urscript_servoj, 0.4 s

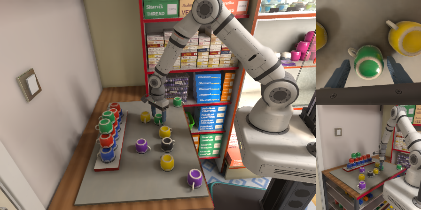R joints 11 42 110 0 28 -66, 554 -99 851, 0 0 -100, 82 -58 0, 68. Torso joints 539. Base. Camera 366 706 1441, 20 -83 -53, -98 -21 -4
servoj([0.1980, 0.7284, 1.9182, 0.0023, 0.4961, -1.1570])
rq_move(96)
set_torso([0.539])
set_base([0.000, 0.000, 0.0000])

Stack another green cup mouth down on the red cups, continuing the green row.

servoj([0.1981, 0.7294, 1.9172, 0.0023, 0.4961, -1.1571])
rq_move(152)
